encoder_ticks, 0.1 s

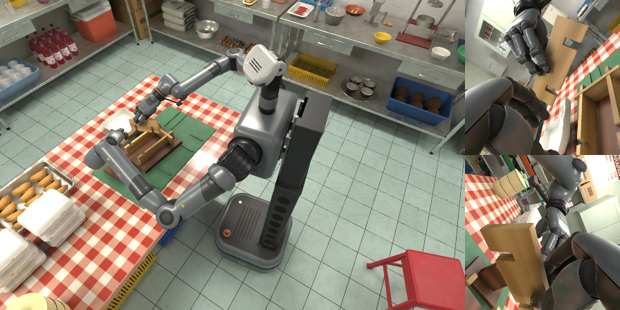R joints 66 53 -68 111 64 -27 -9, 609 53 1011, 46 26 -85, 9 94 34, 6, tips 17 36 123, 24 58 124, 6 58 124, -13 42 57. L joints 32 45 -12 93 98 -67 -64, 644 177 974, 34 -36 -87, -11 90 -41, 41, tips 16 -18 123, 26 -76 125, 6 -76 125, -13 -40 66. Torso joints 638. Base. Camera -90 713 1920, 21 -57 -80, -93 -38 2
2800,2655,1279,3307,2780,1744,1942,6,17,36,123,24,58,124,6,58,124,-13,42,57,2415,2560,1910,3102,3157,1289,1319,41,16,-18,123,26,-76,125,6,-76,125,-13,-40,66,638,0,0,2048

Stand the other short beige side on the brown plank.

2770,2563,1265,3255,2548,1664,2047,0,21,65,109,23,41,118,6,43,116,-13,42,57,2420,2570,1905,3087,3132,1284,1219,42,16,-17,124,26,-76,125,6,-76,125,-13,-40,67,638,0,0,2048
